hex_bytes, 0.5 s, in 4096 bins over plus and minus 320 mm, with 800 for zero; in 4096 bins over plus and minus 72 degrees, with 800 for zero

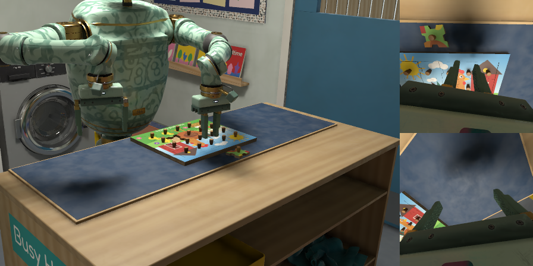R -253 421 1194, 0 100 0, -94 0 -33, 110. L 46 477 1336, 1 100 -2, -86 0 -52, 29. Base. Camera 560, 1 34 94, 100 -3 0

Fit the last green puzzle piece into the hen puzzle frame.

8047FF7FC8008008000068BC61B86281481C601BD8800800800
